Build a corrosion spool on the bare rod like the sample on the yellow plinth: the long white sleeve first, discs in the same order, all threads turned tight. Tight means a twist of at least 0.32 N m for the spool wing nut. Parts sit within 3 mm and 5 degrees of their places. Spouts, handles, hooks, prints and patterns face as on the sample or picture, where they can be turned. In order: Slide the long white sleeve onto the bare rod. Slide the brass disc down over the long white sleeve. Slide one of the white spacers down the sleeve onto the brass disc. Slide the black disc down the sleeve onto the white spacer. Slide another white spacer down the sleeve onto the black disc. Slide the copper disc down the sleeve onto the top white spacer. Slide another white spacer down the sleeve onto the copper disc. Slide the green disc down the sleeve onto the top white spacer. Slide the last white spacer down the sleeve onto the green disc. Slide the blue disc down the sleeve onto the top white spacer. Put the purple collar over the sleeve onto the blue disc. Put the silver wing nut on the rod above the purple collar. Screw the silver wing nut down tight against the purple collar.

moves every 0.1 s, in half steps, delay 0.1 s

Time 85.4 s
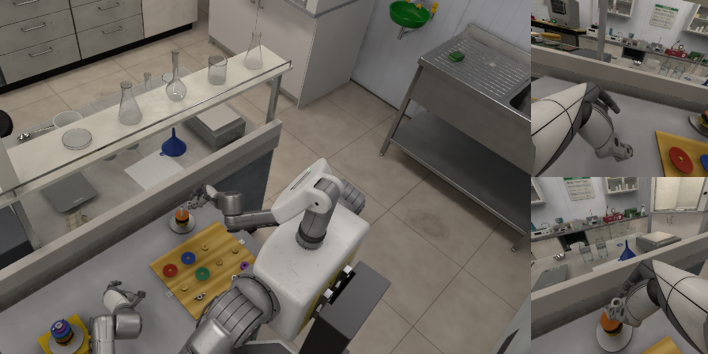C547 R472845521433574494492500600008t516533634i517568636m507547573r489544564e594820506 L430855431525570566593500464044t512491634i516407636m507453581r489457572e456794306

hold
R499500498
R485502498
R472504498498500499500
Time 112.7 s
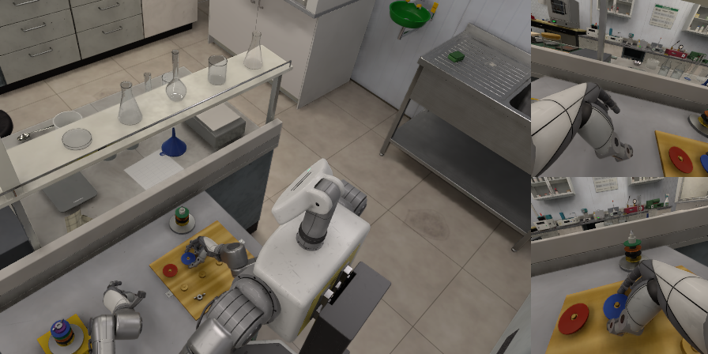C547 R475875478435574481473500596034t512513634i516580635m507547574r490543566e600832480 L430855431525570566593500464044t512491634i516407636m507453581r489457572e456794306

R502496499
R502478499e497498511
R502458501e496496516
R501446510e496494520
R497440524e490492524
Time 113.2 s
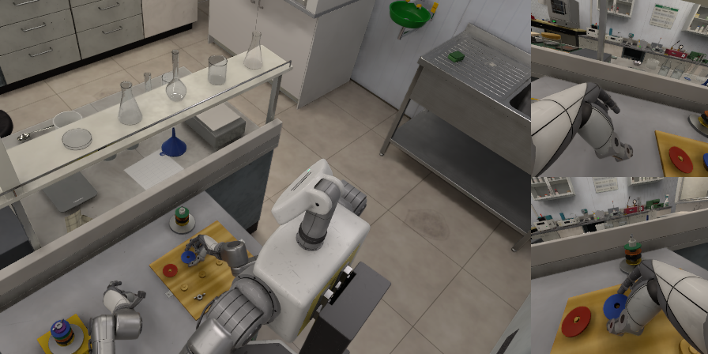C547 R475872478435573481473500596034t512513634i516579635m507547572r490544564e600832482 L430855431525570566593500464044t512491634i516407636m507453581r489457572e456794306

R491436547502504499500e485488534
R484436565502508499500e477486540
R480436579500512500500e471486542
R479440590500516500500e466486539
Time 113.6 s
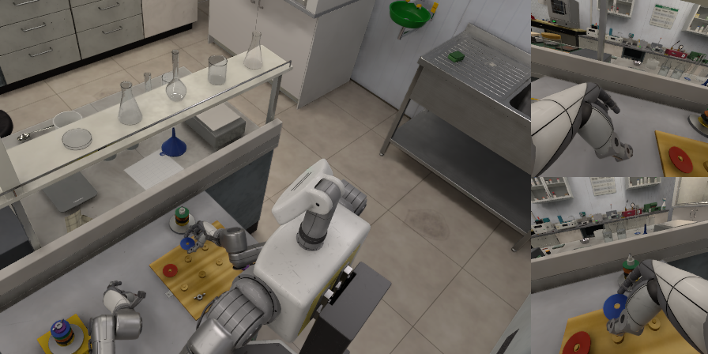C547 R472858487435574484475500597034t512513634i516579635m507547572r490544564e597829488 L430854431525570566593500464044t512491634i516407636m507453581r489457572e456794306

R478446594500518500500t500506499m500501499r500501499e463484538
R477456597501518502500t500506499e463482536
R479478592501514502500t500506499e470484532
R483500582500510500500t500506500e477486528
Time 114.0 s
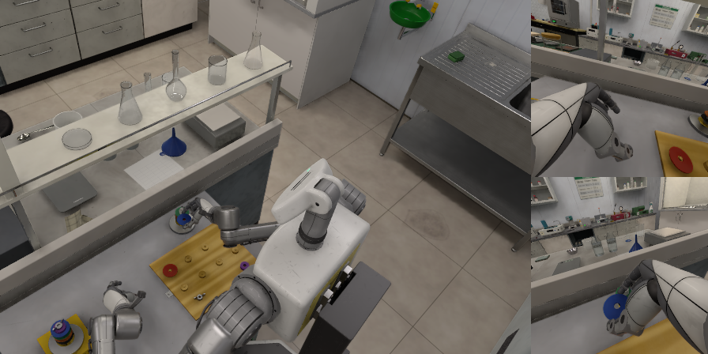C547 R467847507433573491487500599035t512513634i516579635m507548571r489545563e590826497 L430855431525570566593500464044t512491634i516407636m507453581r489457572e456794306

R489512560t500506500e485490519
R493514538502504499500t500506500e490494509
R499518517t500506500e496498499
R502518506t500506500e499502496
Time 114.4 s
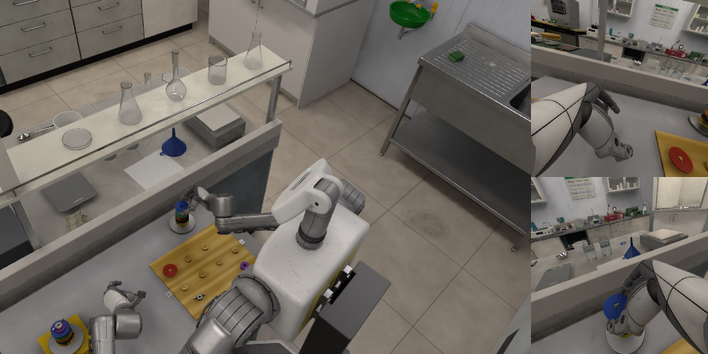C547 R463848521433574494492501600035t512513634i516579635m507548571r489545563e587824501 L430855431525570566593500464044t512491634i516407636m507453581r489457572e456794306

R504514501t500506500
R504504499t499506499
Rt499506499
Rt499506499
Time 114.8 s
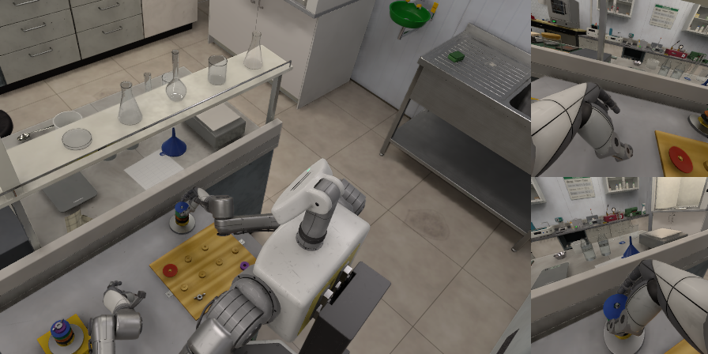C547 R463851521433574495492500600035t512513634i516579635m507548571r489545563e587824500 L430855431525570566593500464044t512491634i516407636m507453581r489457572e456794306

Rt499506500
R502500501t499506500
Rt499506500
R502504501t499506500
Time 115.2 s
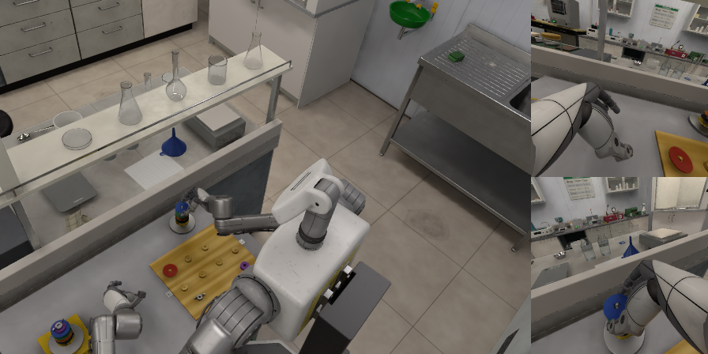C547 R463852522433574495492500600035t512512634i516579635m507548571r489545563e587824500 L430855431525570566593500464044t512491634i516407636m507453581r489457572e456794306

R502506501t499506500
R502508501t499506499
R502508499t499506499
R504510499t499506499
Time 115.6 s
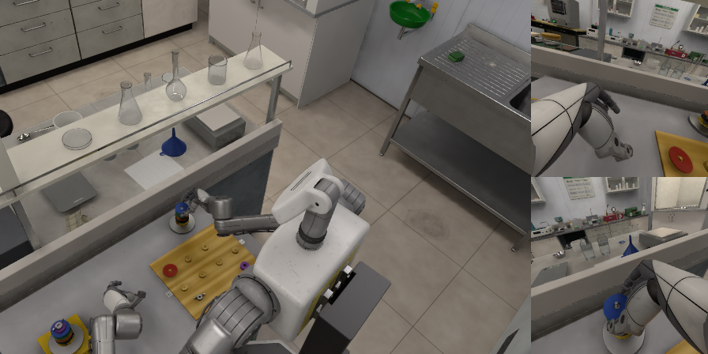C547 R463853522433574495493500600035t512512634i516579635m507548571r489545563e587824500 L430855431525570566593500464044t512491634i516407636m507453581r489457572e456794306

R504510499t499504500i501496499
R502506499t500501500i500498500
Rt500499500i500501500
hold
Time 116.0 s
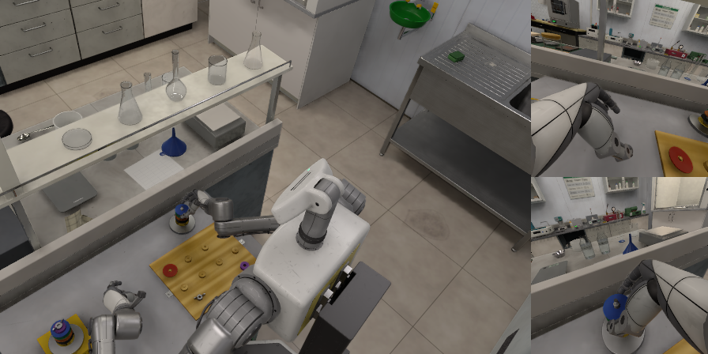C547 R463855522433574495492500600036t512512634i516580635m507548571r489545563e587825499 L430855431525570566593500464044t512491634i516407636m507453581r489457572e456794306

Rt500499500i500501500
Rt500499500i500501500
Rt500497500i500503500
Ri500504500
Rt500499500i500507500m500499504r500499504
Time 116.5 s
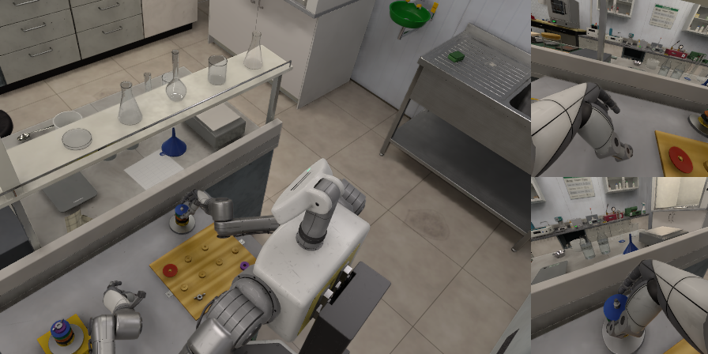C547 R463855522433574495492500600039t512510634i516582635m507548571r489545563e587825499 L430855431525570566593500464044t512491634i516407636m507453581r489457572e456794306

Rt500501500m500500506r500499506
Rt500502500m500500506r500499506
Rt500503500m500500505r500499504
hold
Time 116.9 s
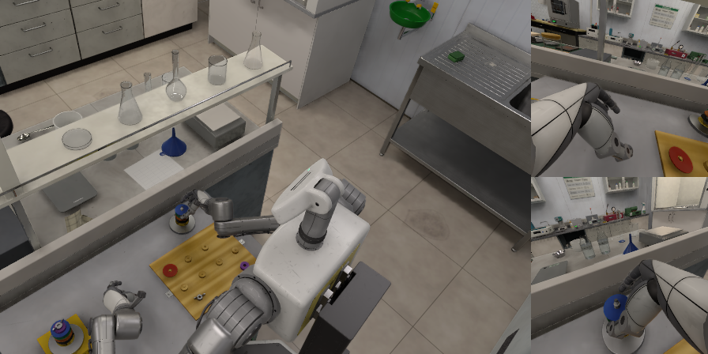C547 R463855522433574495492500600042t512510634i516589635m507547578r490544569e587825499 L430855431525570566593500464044t512491634i516407636m507453581r489457572e456794306

Rt500502500
hold
R506496500
R517484501
R532470501i500498500r500500501
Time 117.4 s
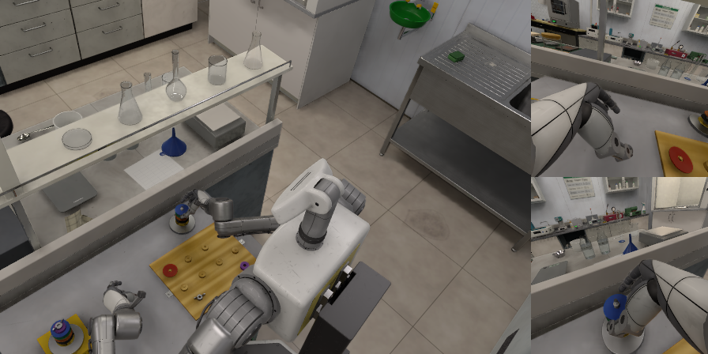C547 R464855522433574495492500600040t512512634i516589635m507547580r490543571e587825499 L430855431525570566593500464044t512491634i516407636m507453581r489457572e456794306

R550456500t500503500i500495500e541488519
R567454493t501507500i500495500e555488517
R579472472500498500500t501508500i500495500e570494498
R588496453500496500500t499500500e582502480
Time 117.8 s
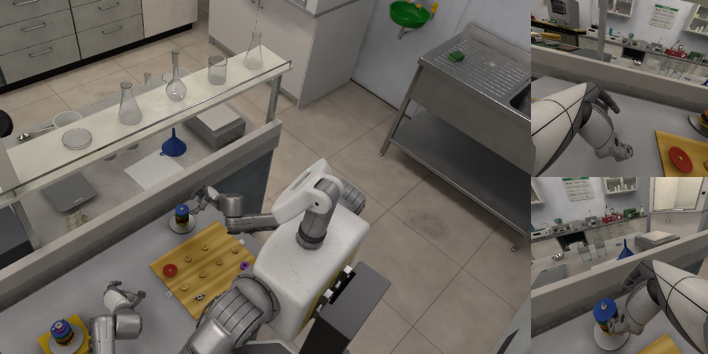C547 R473847521433574495493500600034t513515634i516584635m507547580r490543572e596823501 L430855431525570566593500464044t512491634i516407636m507453581r489457572e456794306

R590510440500496500500t500502500i501494499m500500498r500500497e588502467
R591518435500496500500t500499500i500498500m500500501r499500500e589498463
R591520435499494498500t501503500m500500501r500500501e590492460
R591522435499492498500t500502500i500498500m500500501r500500501e591488462
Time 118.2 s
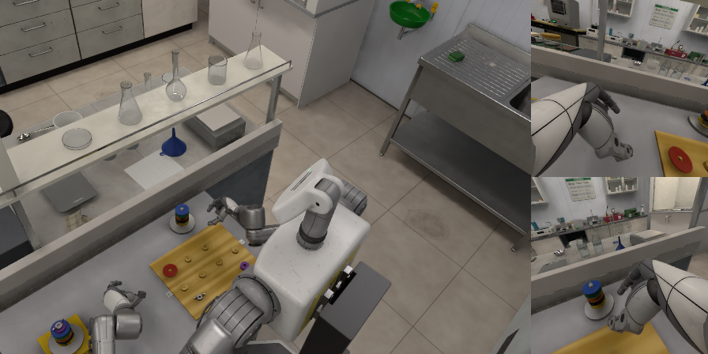C547 R491848510433574494490500600028t513518634i517579635m507547579r489543570e615823495 L430854431525570566593500464044t512491634i516407636m507453581r489457572e456794306

R589522436500490500500t500505499i500494499m500500497r500500497e593480462
R589520436500492500500t500501500i500501500m499500500r499500500e590474460
R590520438499492498500m500500501r500500501e588468459
R589522436499492498500m500500502e587464457
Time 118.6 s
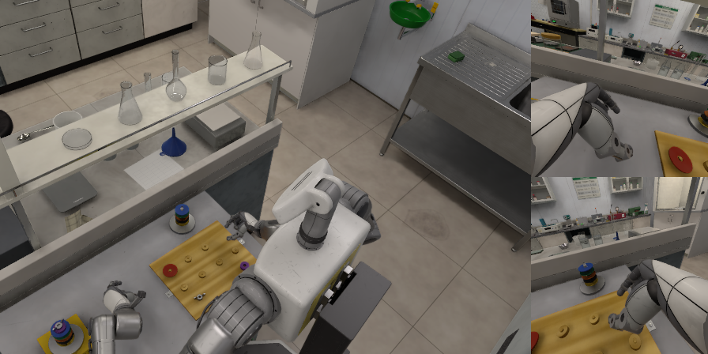C547 R513853494434575490484500599025t514521634i516578635m507547579r489543570e634819487 L430854431525570566593500464044t512491634i516407636m507453581r489457572e456794306

R589524436500492500500e585460456
R585528437500494500500e578460454
R571542443498494501500e560468455
R553552453e538478459
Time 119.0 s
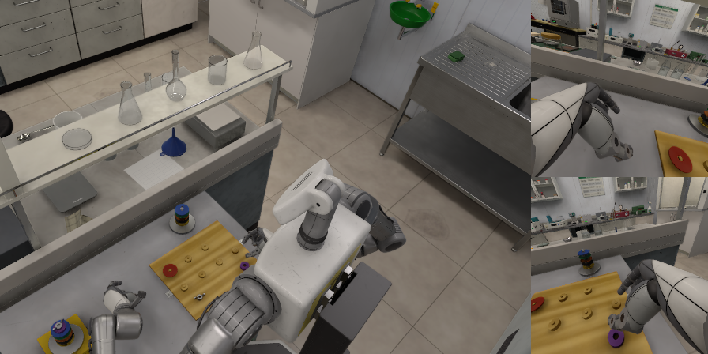C547 R531859481436576487479499598027t514521634i516580635m507547580r489543571e652811477 L430854431525570566593500464044t512491634i516407636m507453581r489457572e456794306

R527552473500498500500
R505544490
R497526497
hold
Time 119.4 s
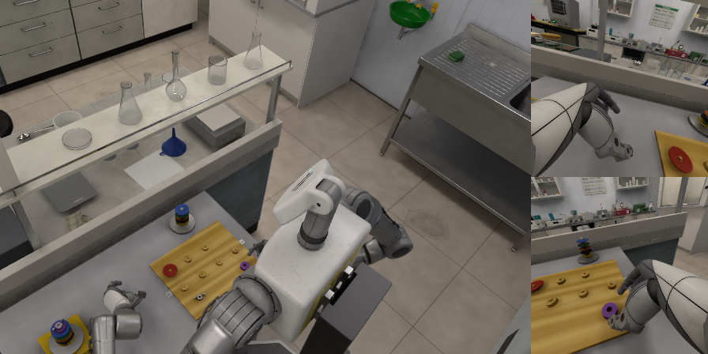C547 R535869476436575486478499597027t514521634i516580635m507547580r489543571e657809470 L430855431525570566593500464044t512491634i516407636m507453581r489457572e456794307

hold
hold
R495508497
R486518496
R484520496
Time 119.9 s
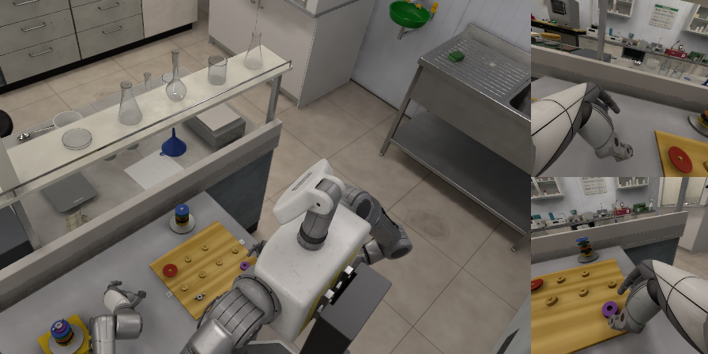C547 R535870475436575486478500597027t514521634i516580635m507547580r489543571e656810469 L430854431525570566593500464044t512491634i516407636m507453581r489457572e456794307

R486518496
R487516498e483512505
R489514497e485512507
Re492508502
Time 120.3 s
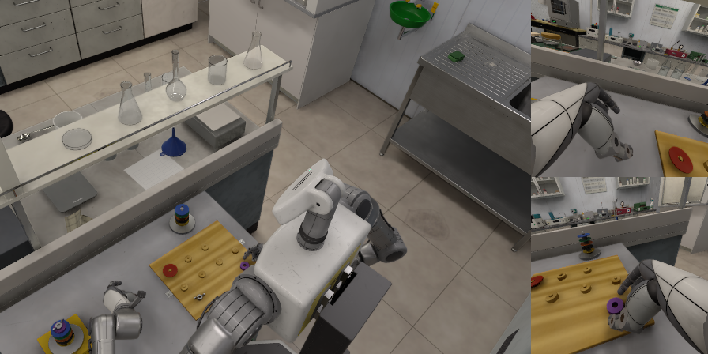C547 R532874475436575486478500597027t514521634i516580635m507547580r489543571e652814469 L430855431525570566593500464044t512491634i516407636m507453581r489457572e456794307

hold
hold
Rt500502500i500499500
Rt501505500i500495500
hold
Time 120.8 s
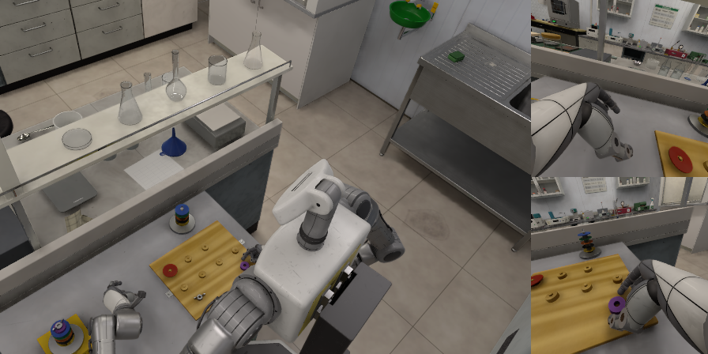C547 R530875474436575486478500597025t514522634i516580635m507547580r489543571e651815469 L430854431525570566593500464044t512491634i516407636m507453581r489457572e456794306

Rt501504500i500495500
Rt501503500i500495500
Ri500495500
Rt500499500i500499500
Rt500504499i500496499m500500498r500500499
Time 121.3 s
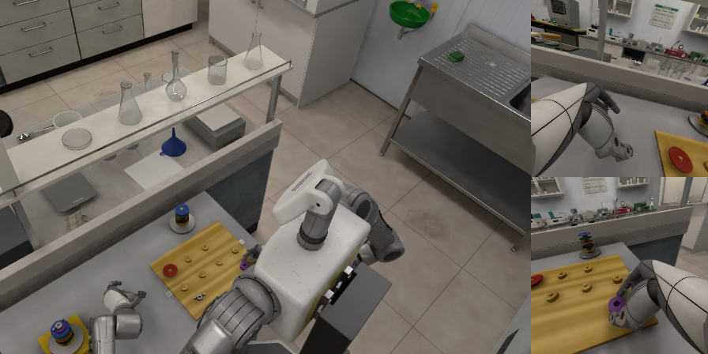C547 R530875475436575486478500597018t515526634i517574636m507547580r489543571e651815469 L430854431525570566593500464044t512491634i516407636m507453581r489457572e456794306

R502500499t500505499i500495499m500500496r500500497
Rt500506499i500495499
Rt500506499m500500497r500500497
Rt500506499m500500497r500500497
Rt500506499i501495499m500500497r500500497
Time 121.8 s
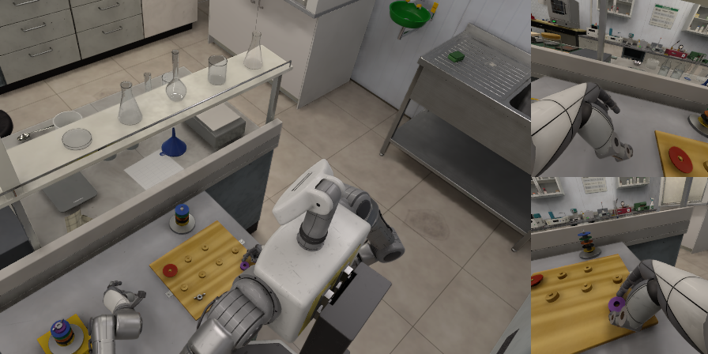C547 R530875474436575486478500597017t515526634i516573635m507547576r489543568e651815469 L430854431525570566593500464044t512491634i516407636m507453581r489457572e456794306

R502496499t500506499m500500497r500501497
R502480499
R499460502
R490446509
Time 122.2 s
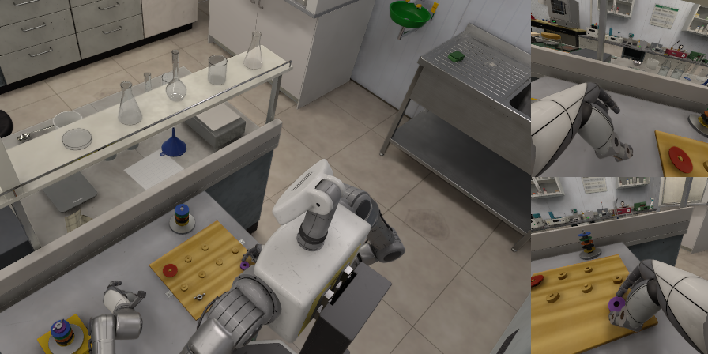C547 R530874474436575486478500597017t515527634i517573635m507547572r489544564e651815469 L430855431525570566593500464044t512491634i516407636m507453581r489457572e456794306

R479444519e488502529
R457448536e465514542
R438456552500502500500e445524548
R427462562500504500500e429530548
